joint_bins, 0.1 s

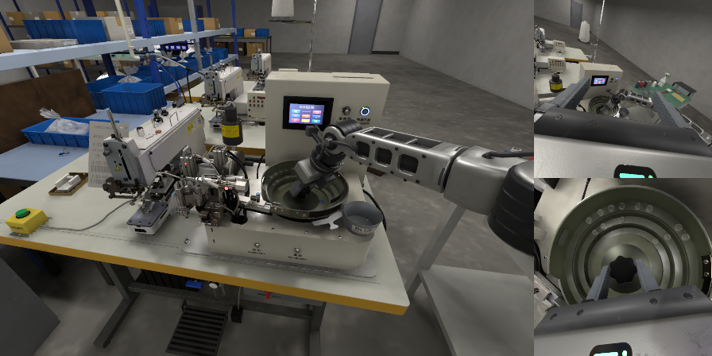R joints 87 7 -97 49 -88 55 1, 647 1 887, 35 31 -88, 66 -75 0, 44. L joints 74 52 7 134 -93 89 40, 330 208 1326, 81 -58 -7, -57 -81 10, 110. Torso joints 370. Camera 127 14 1262, 82 13 -56, 16 -99 0

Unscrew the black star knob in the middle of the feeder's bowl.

125 121 137 107 140 139 83 79 128 128 128 128 128 128 128 255 128
